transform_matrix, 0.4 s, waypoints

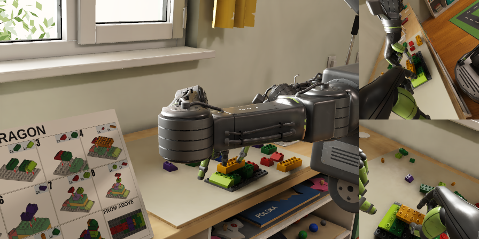R 385 56 76, -5 32 -95, 100 9 -2, 22, tips 15 21 124, 15 70 125, 6 45 63, -10 43 56, -22 42 51. L 330 201 93, 1 0 -100, -18 98 0, 72, tips 15 12 123, 15 -105 124, 7 -44 74, -10 -40 66, -22 -39 60. Base. Camera -398 1085 558, 67 -69 -28, -70 -71 6
right matrix: -0.080 0.996 -0.046 0.385 0.942 0.091 0.322 0.056 0.325 -0.018 -0.946 0.076; gripper: 0.022; thumb: 0.015 0.021 0.124; index: 0.015 0.070 0.125; middle: 0.006 0.045 0.063; ring: -0.010 0.043 0.056; little: -0.022 0.042 0.051
left matrix: -0.983 -0.181 0.008 0.330 -0.181 0.983 0.000 0.201 -0.007 -0.001 -1.000 0.093; gripper: 0.072; thumb: 0.015 0.012 0.123; index: 0.015 -0.105 0.124; middle: 0.007 -0.044 0.074; ring: -0.010 -0.040 0.066; little: -0.022 -0.039 0.060
base: 0.000 0.000 0.000

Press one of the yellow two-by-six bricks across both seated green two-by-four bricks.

right matrix: -0.079 0.988 -0.131 0.369 0.987 0.096 0.129 0.056 0.140 -0.119 -0.983 0.087; gripper: 0.030; thumb: 0.015 0.016 0.124; index: 0.015 0.077 0.126; middle: 0.006 0.044 0.073; ring: -0.010 0.041 0.063; little: -0.021 0.040 0.056
left matrix: -0.983 -0.181 0.008 0.330 -0.181 0.983 0.000 0.202 -0.008 -0.001 -1.000 0.093; thumb: 0.015 0.013 0.123; middle: 0.006 -0.044 0.073; ring: -0.010 -0.040 0.065; little: -0.021 -0.039 0.060
